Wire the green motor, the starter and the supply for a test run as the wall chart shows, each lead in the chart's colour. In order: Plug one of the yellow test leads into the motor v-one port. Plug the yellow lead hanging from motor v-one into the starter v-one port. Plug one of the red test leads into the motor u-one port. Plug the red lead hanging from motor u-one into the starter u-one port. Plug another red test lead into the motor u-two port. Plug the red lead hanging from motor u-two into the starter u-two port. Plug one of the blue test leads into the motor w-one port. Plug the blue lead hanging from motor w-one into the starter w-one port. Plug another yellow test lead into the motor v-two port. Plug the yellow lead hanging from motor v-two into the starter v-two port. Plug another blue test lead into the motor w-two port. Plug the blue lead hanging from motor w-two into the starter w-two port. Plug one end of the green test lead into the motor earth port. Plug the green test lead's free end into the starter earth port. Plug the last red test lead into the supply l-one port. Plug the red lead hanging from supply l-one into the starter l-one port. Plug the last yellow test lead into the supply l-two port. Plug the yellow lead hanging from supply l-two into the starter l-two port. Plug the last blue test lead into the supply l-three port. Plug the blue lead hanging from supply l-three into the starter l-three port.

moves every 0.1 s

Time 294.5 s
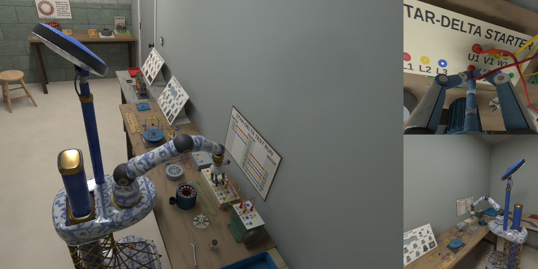C536 R563805543511599498511497401000t500494645i511506645m497504643e505700498

R500496501t500491501i502501500m492503502
R499482501t500484502i508505502m484508503
R497467502501498498500t500483503i510505502m482510504
R491458503503496494500t500491501i510505501m489506502
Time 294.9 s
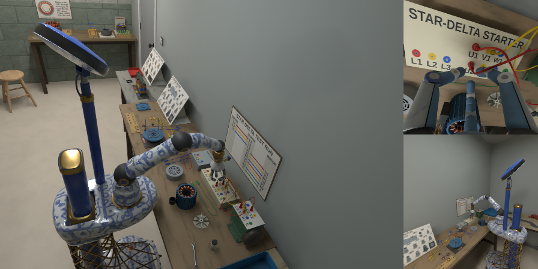C536 R563796544513599499513498401027t500477647i518511647m482511646e502696497

R483462508505493490500i507503501
R476476513505490485500i503502500
R471491517506487481500i499500500
R469500519506486480500i497499500
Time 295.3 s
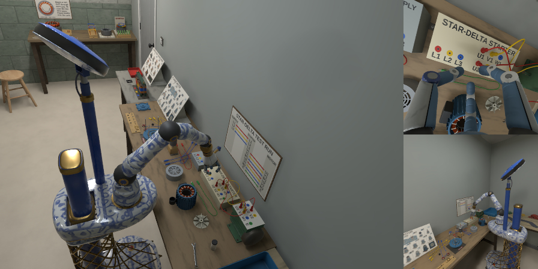C536 R553787550535593511528500404032t500477646i522513647m480512646e488681495

R469504518506488482500e459478526
R473505517506492487500e463485530
R476504516505495492500i499499500e470491528
R479503514505497496500e476494524
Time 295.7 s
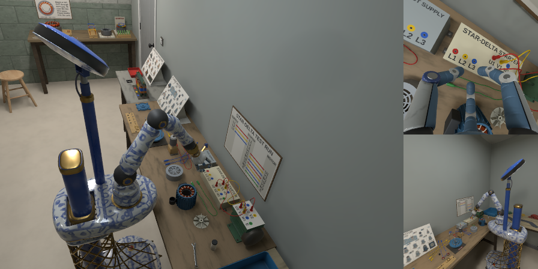C536 R544788557548585521538501408030t500477646i520512647m480512646e473674506

R478503515507498500500
R475504517508500504500
R472505518509501508500
R470506520511503513500e488500512
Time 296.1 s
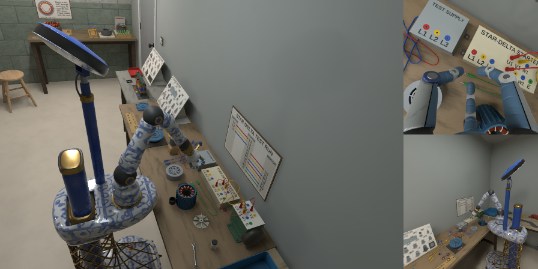C536 R531790565542585532538516409030t500477646i520511647m480512646e467673511

R468506523513505518500e484501520
R461507527513507523500e488503518
R459507530512507525500
R457507531507504524500
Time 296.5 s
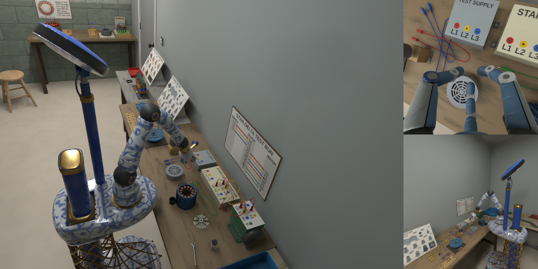C536 R514793577518588545521541411030t500477646i520511647m480512646e462674518

R458507531500500519500
R461507530492496511500
R465507527486492505500
R469506525481488501500
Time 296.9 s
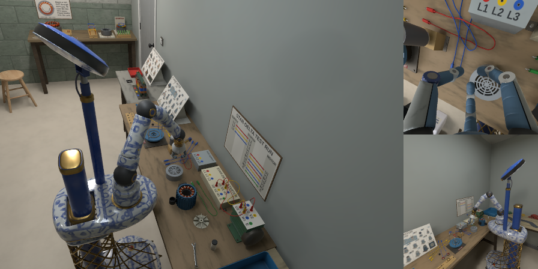C536 R498796589502594533523532408030t500477646i520511647m480512646e456677529

R470507524478485498500
R469513526474482498500
R472519523477484498500
R483525514487491499500
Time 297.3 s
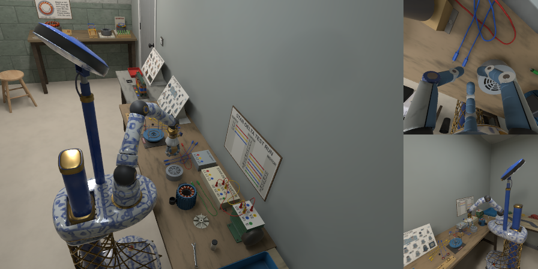C536 R486803598500600500544500410030t500477646i520511647m480511646e444689547

R493522504
R499513500
hold
R500500500501500500500
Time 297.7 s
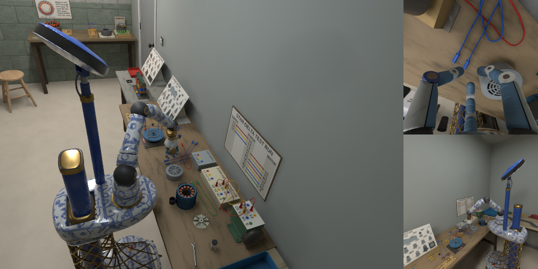C536 R485808599500600499545500411030t500477646i520511647m480512646e443693551

hold
R499504500501499500500
R498514501501496500500
R496523501500493500500
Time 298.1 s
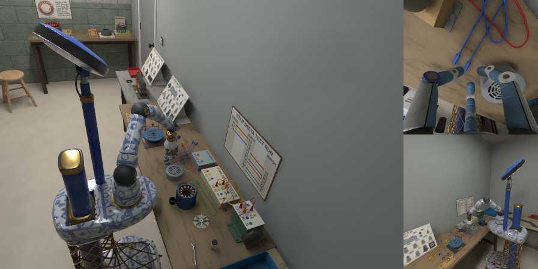C536 R484811599500600500548500412030t500477646i520511647m480512646e444694551

R496526501500491500500
R496526501501492500500
R499525500
R499524500
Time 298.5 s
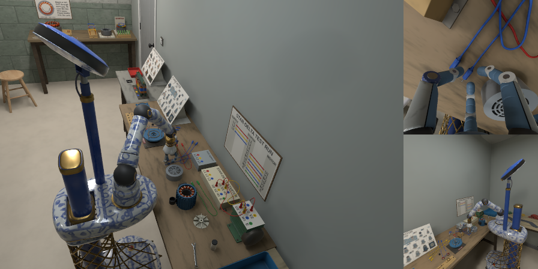C536 R483822599500600501556501417030t500477646i520511647m480512646e446699555

R500519500
R500514500
R500510500
R499511500
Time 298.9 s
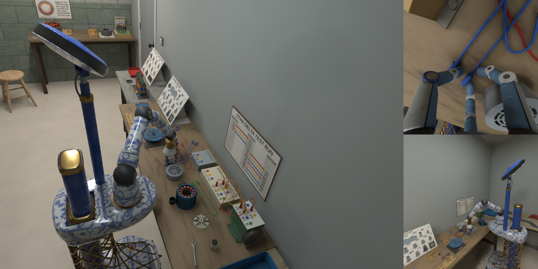C536 R483826599500600501556501417030t500477646i519511646m479511646e447702557

Rt500503499i495497499m505498499
Rt500508497i489494495m511494496
Rt500514494i482489491m518490491
R500510499t500515494i481489490m519489490
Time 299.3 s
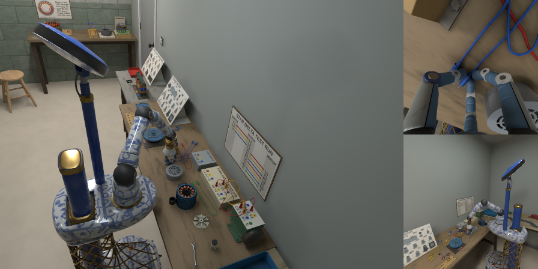C536 R483827600500600502556502417012t500483643i510506642m489507642e448703557

Rt500508498i491495496m509495496
R501506497t500504500i499498500m501498500
R501501498t500501501i502500501m497500502
R501495499t500496503i509504504m492503504
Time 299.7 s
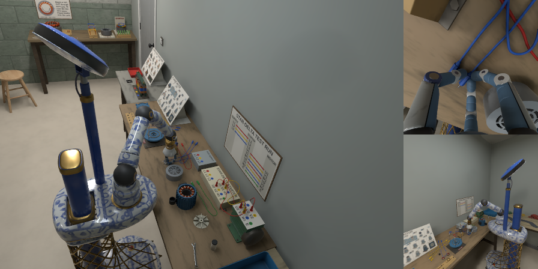C536 R483827600499600502556502417009t500483644i508505642m491506642e448703557

R500493497t500493503i513507505m487506505
R499493495t500493502i513507504m488506504
R500500495499501500500i508504502
R501507498t500498501
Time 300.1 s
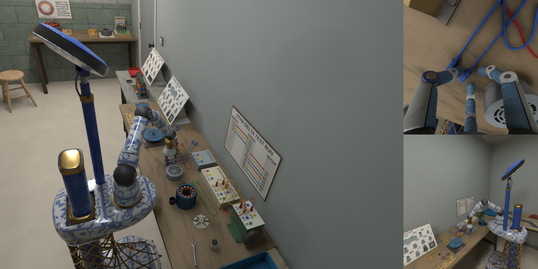C536 R483826598500600501555501416032t500476646i521512646m479512646e447701556

R500510500
R499510500
R500511499i501500501
R500511499m499500501
Rt500503499i496497499m504497499
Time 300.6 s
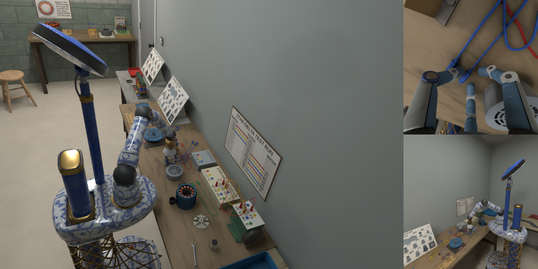C536 R483826598500600501555501416032t500476646i521513646m479513645e448702557

Rt500508498i491494497m509494497
Rt500513495i484490493m516490493
R499511500t500520491i477486486m523487486
R500510499t500523488i476486482m524486482
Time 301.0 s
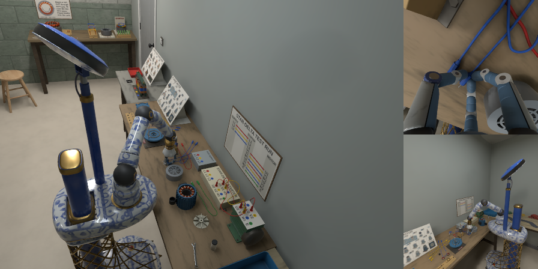C536 R482827599499600502555502416007t500485642i508506641m492506640e448703557

R500507499t500520490m519488485
Ri481487486m517487487
hold
Rt500518491i482487486
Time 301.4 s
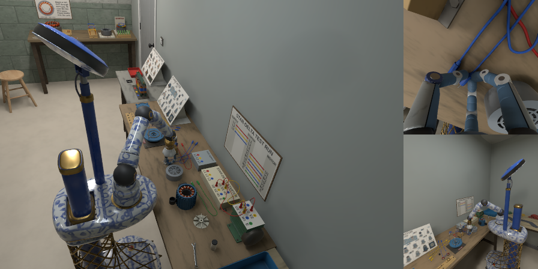C536 R482827600499600502555502416005t500486642i507506641m495507640e448703557

Rt500517492i484488487m515488489
Rt500515493i485490489m513489490
R501506498t500516492i484489488m514489489
R501501498t500519490i481487485m517487486
R501494498t500520489i480486484m518486485
R500488498t500521489
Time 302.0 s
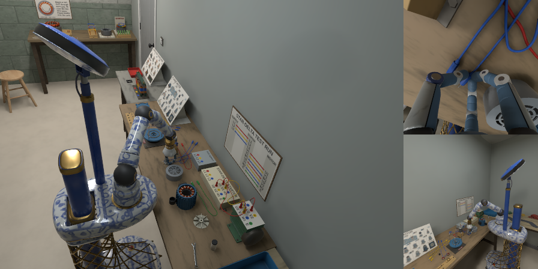C536 R483826599500600501555501416005t500487643i506506641m495507641e447702557

R499482499t500516492i484488488m514488489
R500479500t500514494i488490491m511490492
R500477500
R500484500i487490491m512489491
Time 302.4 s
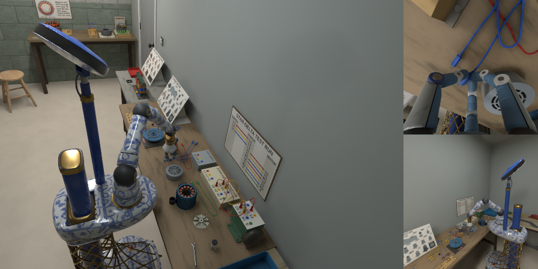C536 R482817599500600501555501416005t500487644i506507642m494507642e445697554

hold
R500499500
hold
R500498499
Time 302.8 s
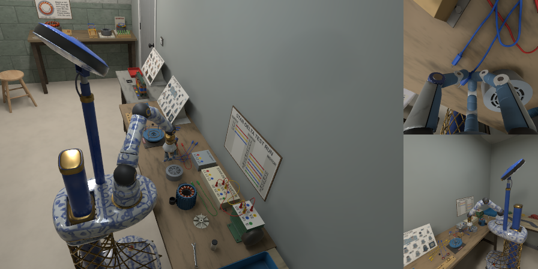C536 R482816599500600501555501416005t500487644i506507642m494507642e445696553

R501489500501499500500
R502477499502499500500t500513493i488490491m511490491
R504464495504496499500
R508455492505492498500e495471472
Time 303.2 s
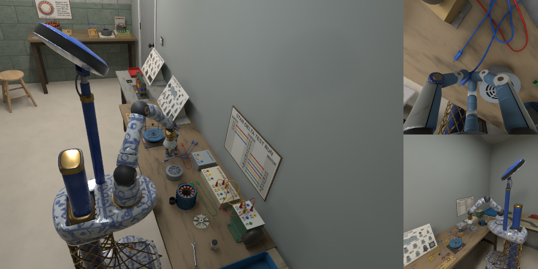C536 R484805598501600505559504419005t500487644i506507642m495507642e444690548

R512451490506489497500
R513452489507488496500t500516491i485488488m514488489
R514453488507487495500t500518489i482487485m516487486
R514453488507487495500t500519489i481486484m517486485
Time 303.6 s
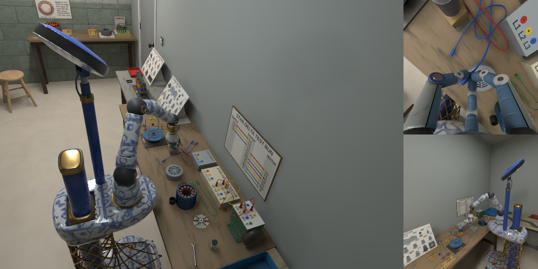C536 R489784593505599516572507431004t500487644i506507642m495507642e444677532

R513452490508487494500t500520488i480486483m519485484
R512451492510488492500t500520489
R509451493512489490500
R508451495513489489500t500515493i486488489m514488489
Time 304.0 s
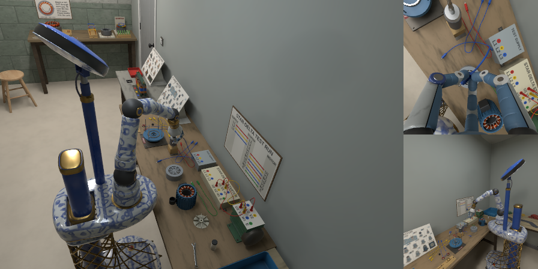C536 R494763590514593533584507446004t500488644i506507642m495508642e443668513

R507451497515490487500t500512494i488490491m511489491
R506451499516491486500
R504451499517491486500t500513493
R503451499516492485500
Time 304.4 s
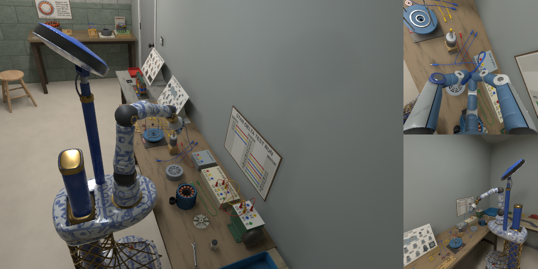C536 R497742590525579556591500459004t500488644i506507643m495508642e441664492

R503451499515493486500
R502450499513495487500
R502449499511497489500t500514493i487489490m512488490
R501449500509499491500t500513493i488489491m511489491
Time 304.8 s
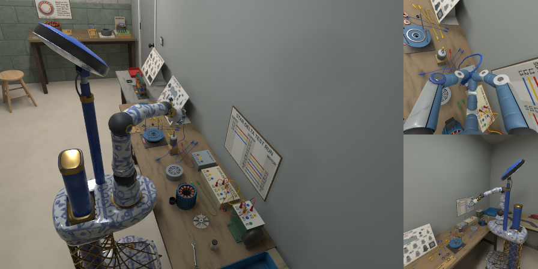C536 R498720590534562570593490464004t500488644i506507643m495508642e439664476

R501450500506500494500e496502483
R501450500504501497500t500514492i487489489m512489490
R501449500503502498500t500513493i488489491m511489491
R500449500503503498500
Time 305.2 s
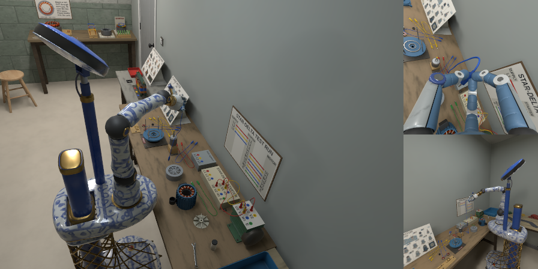C536 R498698590538557573591488461004t500488644i506507643m495508642e437665471

R499449500503502498500
R499449500503502498500
R500449500503502498500
R499449500503502498500
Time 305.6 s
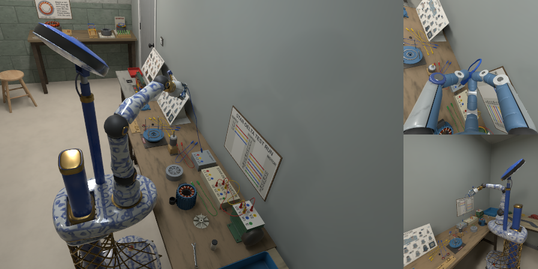C536 R498676589542553574590487458004t500488644i506507643m495507643e436665472

R499449500504502498500e503499507
R499450500504503498500e504499510
R500458500t500514492i487489489m512489490e503498511
R500469500502501499500t500517490i484487486m515487487e502498510
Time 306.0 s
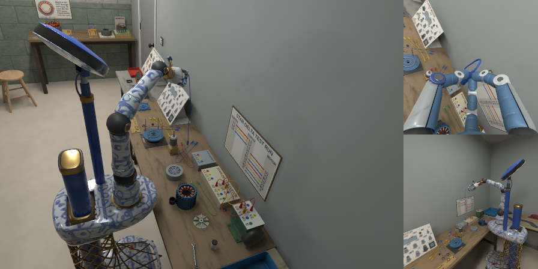C536 R497657589545549575588487455004t500488644i506507643m495507643e437664477

R500483500t500516491i485488487m514487488
Rt500513493i488490491m511489491
R499499500
hold
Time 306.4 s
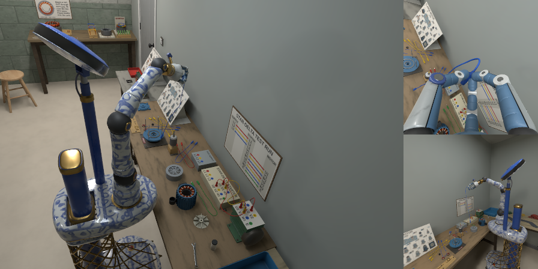C536 R497654589545548575588487455004t500488644i506507643m494507643e437664478

hold
hold
hold
hold
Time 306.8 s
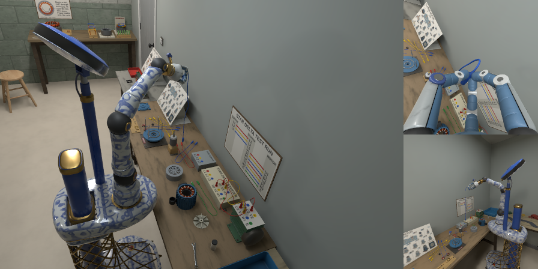C536 R497654589545548575588487455004t500488644i506507643m494507643e437664478

hold
hold
hold
hold
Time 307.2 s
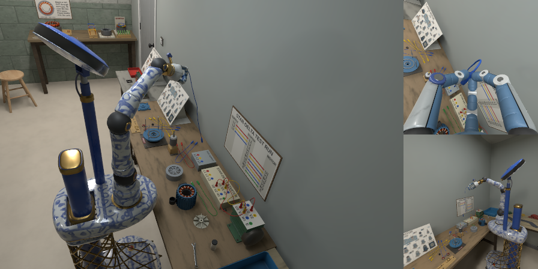C536 R497654589545548575588487455004t500488644i506507643m494507643e437664478

hold
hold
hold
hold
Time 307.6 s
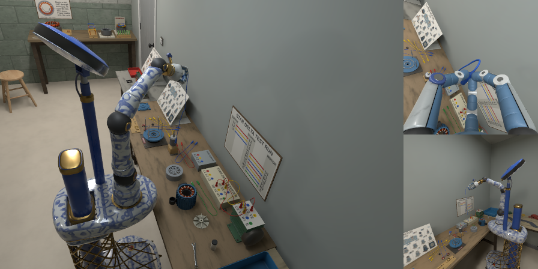C536 R497654589545548575588487455004t500488644i506507643m494507643e437664478

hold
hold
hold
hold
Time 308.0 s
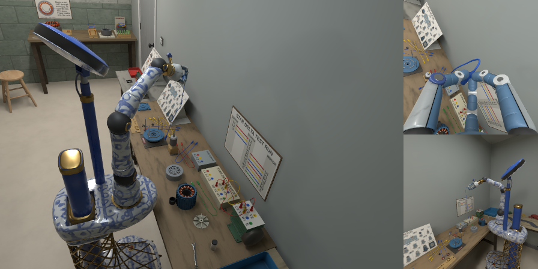C536 R497654589545548575588487455004t500488644i506507643m494507643e437664478

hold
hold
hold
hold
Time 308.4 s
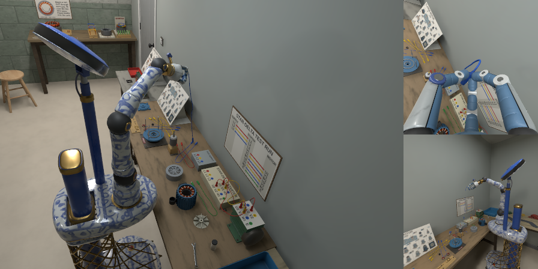C536 R497654589545548575588487455004t500488644i506507643m494507643e437664478

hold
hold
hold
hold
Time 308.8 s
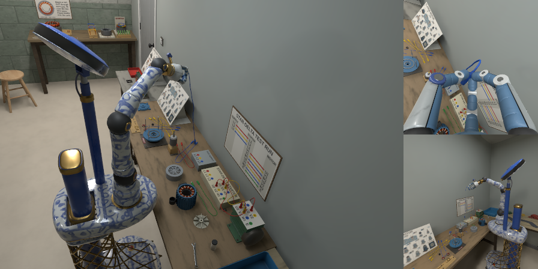C536 R497654589545548575588487455004t500488644i506507643m494507643e437664478

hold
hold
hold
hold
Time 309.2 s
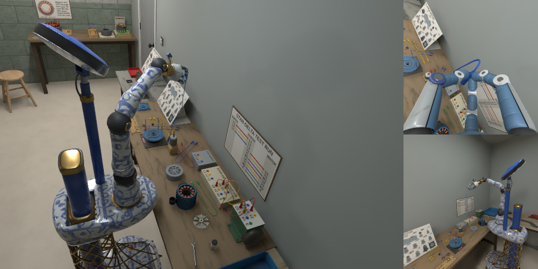C536 R497654589545548575588487455004t500488644i506507643m494507643e437664478

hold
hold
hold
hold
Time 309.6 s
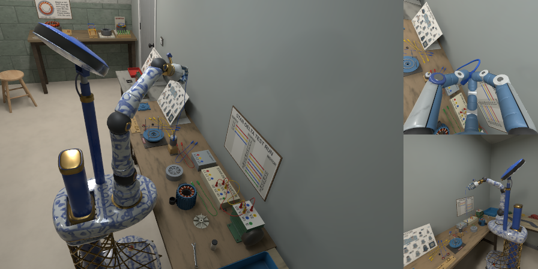C536 R497654589545548575588487455004t500488644i506507643m494507643e437664478

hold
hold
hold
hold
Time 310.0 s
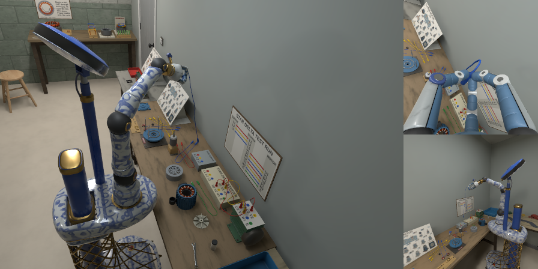C536 R497654589545548575588487455004t500488644i506507643m494507643e437664478

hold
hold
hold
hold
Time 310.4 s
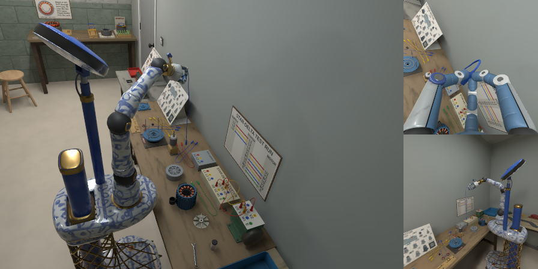C536 R497654589545548575588487455004t500488644i506507643m494507643e437664478

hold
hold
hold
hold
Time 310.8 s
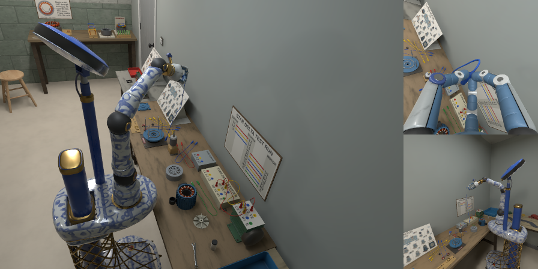C536 R497654589545548575588487455004t500488644i506507643m494507643e437664478

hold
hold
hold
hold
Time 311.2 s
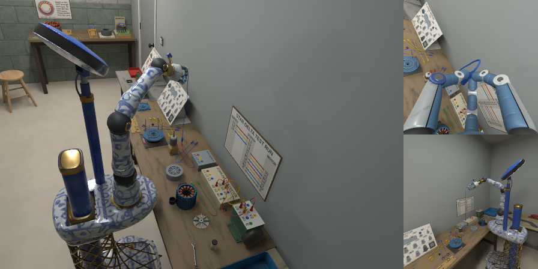C536 R497654589545548575588487455004t500488644i506507643m494507643e437664478

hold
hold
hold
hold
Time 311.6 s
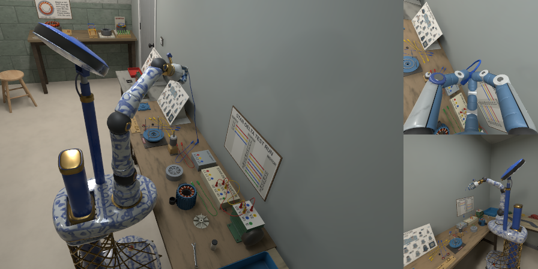C536 R497654589545548575588487455004t500488644i506507643m494507643e437664478

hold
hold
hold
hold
